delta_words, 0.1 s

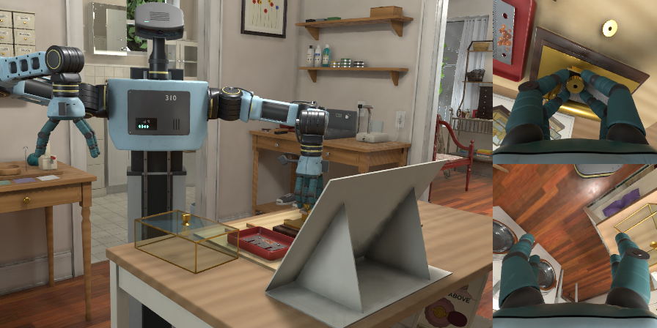R -435 194 1191, 0 100 0, 99 0 14, 112, tips 19 -66 131, 19 66 131, -19 66 131, -19 -66 131. L 182 334 1295, 0 100 0, 41 0 91, 15, tips 18 16 131, 19 -16 131, -19 -15 131, -19 16 131. Base. Camera 435, 1 18 98, 100 -3 0

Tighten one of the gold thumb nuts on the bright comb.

R right 0 L down 1 tipaway 0 close 8t500496500i500505500m500505500r500495500 B500500500
